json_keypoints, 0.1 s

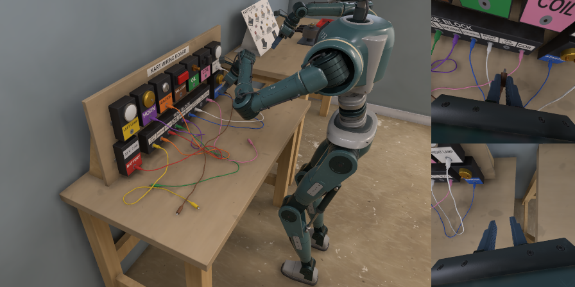R 441 -362 280, 49 13 -86, 26 -96 1, 28. L 538 18 167, 52 2 -85, 0 -100 -2, 12. Base. Camera -104 1259 882, 39 -71 -59, -88 -48 -1
{"right": {"points": [382.4, -377.3, 383.4, 434.6, -339.2, 279.4, 447.1, -385.3, 279.8]}, "left": {"points": [475.6, 16.1, 269.1, 538.5, 2.1, 166.6, 538.3, 33.8, 167.1]}, "base": [0.0, 0.0, 0.000]}

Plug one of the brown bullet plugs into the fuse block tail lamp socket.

{"right": {"points": [382.7, -377.5, 383.3, 434.9, -339.3, 279.4, 447.4, -385.4, 279.7]}, "left": {"points": [493.8, 17.7, 236.0, 556.7, 9.4, 133.7, 556.7, 29.4, 134.0]}, "base": [0.0, -0.1, 0.000]}
